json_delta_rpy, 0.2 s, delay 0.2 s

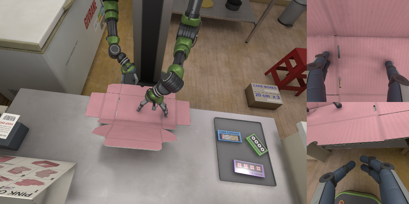R 355 -80 727, 75 20 -63, 16 -98 -11, 10, tips 0 -14 145, 12 13 147, -12 13 147. L 539 69 797, 18 1 -98, -5 -100 -2, 126, tips 0 76 146, 12 -74 147, -12 -75 147. Base. Camera 984 46 1624, -52 2 -85, -9 99 8

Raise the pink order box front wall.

{"right": {"position": {"x": 13.7, "y": -0.2, "z": 14.5}}, "left": {"grip": 0.94, "thumb": {"thumb_x": 0.0, "thumb_y": -1.7, "thumb_z": -0.3}}}
